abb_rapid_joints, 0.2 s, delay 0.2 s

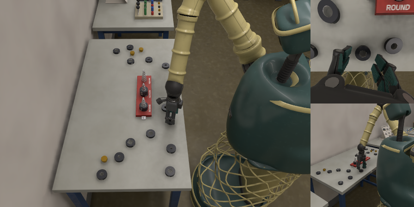R joints 145 8 29 136 -58 -26 87, 479 -57 53, -1 1 -100, -20 -98 -1, 66. Torso joints 614. Base. Camera 509 769 1153, 5 -64 -77, -100 -8 1
MoveAbsJ [144.6,8.2,29.2,136.3,-57.7,-26.2,87.4], vmax, fine, tool0;
g_MoveTo 66.2;
Set_torso [613.8];
Set_base [0.0,0.0,0.0];

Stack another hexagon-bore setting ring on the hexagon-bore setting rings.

MoveAbsJ [144.0,7.8,28.9,136.0,-58.1,-25.7,87.5], vmax, fine, tool0;
Set_torso [612.9];
Set_base [-0.1,0.0,0.0];
